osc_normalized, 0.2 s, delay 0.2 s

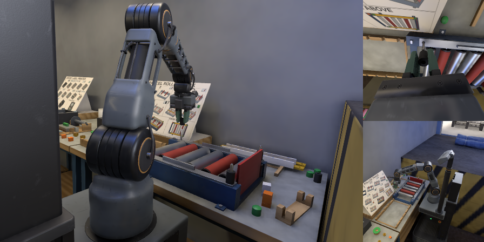R 498 167 156, 14 4 -99, 26 -97 0, 21. Base. Camera -223 -362 299, 79 59 -17, 60 -80 6

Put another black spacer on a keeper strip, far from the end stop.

[0.000, 0.000, 0.000, 0.000, 0.000, 0.000, 0.99, 0.000, 0.000, 0.000]
